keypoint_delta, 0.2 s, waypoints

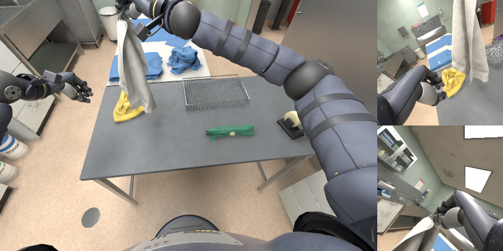R -188 175 526, -66 55 51, -42 -83 36, 0, tips 14 38 125, 21 50 126, 2 49 126, -13 47 122, -27 49 109. L -352 389 403, 24 95 20, 10 18 -98, 12, tips 15 -34 124, 21 -60 126, 4 -60 125, -13 -61 121, -27 -63 109. Base. Head -6 54. Camera 1531, 0 81 58, 100 0 0

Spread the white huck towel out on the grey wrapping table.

R521503488508502508505494512t506535481i497479490m503490495r500501500l500500500 L500500500500501496500499504t500501500i500500500m500500500r500499500l500500500 B500500500 E499500
